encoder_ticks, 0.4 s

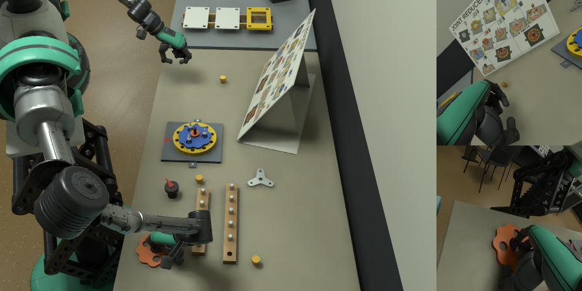R joints 83 88 -127 101 116 -66 -132, 202 -401 -4, 0 -2 -100, -62 78 -1, 16, tips 17 25 107, 17 67 107, 6 44 63, -10 42 57, -22 42 52. L joints 88 83 -116 127 43 -36 46, 396 258 99, 1 0 -100, -94 34 -1, 11, tips 17 -28 106, 17 -66 108, 6 -44 74, -10 -40 66, -21 -39 59. Torso joints 363. Base. Camera 141 -1041 1051, 21 67 -72, 95 -30 0
2994,3050,607,3195,3366,1292,544,16,17,25,107,17,67,107,6,44,63,-10,42,57,-22,42,52,3054,2996,727,3488,2539,1634,2568,11,17,-28,106,17,-66,108,6,-44,74,-10,-40,66,-21,-39,59,363,0,0,2048

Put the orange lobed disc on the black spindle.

3005,3076,625,3217,3352,1263,559,1,19,43,99,21,51,99,6,45,63,-10,42,56,-21,42,51,3054,2995,727,3488,2539,1634,2569,11,18,-28,106,18,-66,107,6,-44,74,-10,-40,66,-21,-39,59,363,0,0,2048
